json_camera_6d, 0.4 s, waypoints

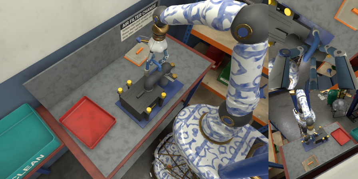R 108 -154 865, 0 53 84, 69 -61 39, 39, tips 0 -28 146, 24 13 147, -24 13 147. Base. Camera 1725, 1 -53 -85
{"arm": {"position": [0.108, -0.154, 0.865], "rotation": [-0.723, -0.585, 0.367, 0.691, -0.610, 0.389], "gripper": 0.039, "thumb": [0.000, -0.028, 0.146], "index": [0.024, 0.013, 0.147], "middle": [-0.024, 0.013, 0.147]}, "base": [0.000, 0.000, 0.000]}

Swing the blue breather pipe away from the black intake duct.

{"arm": {"position": [0.109, -0.154, 0.865], "rotation": [-0.730, -0.576, 0.369, 0.684, -0.615, 0.393], "gripper": 0.029, "thumb": [0.000, -0.023, 0.146], "index": [0.019, 0.011, 0.147], "middle": [-0.019, 0.011, 0.147]}, "base": [0.000, 0.000, 0.000]}
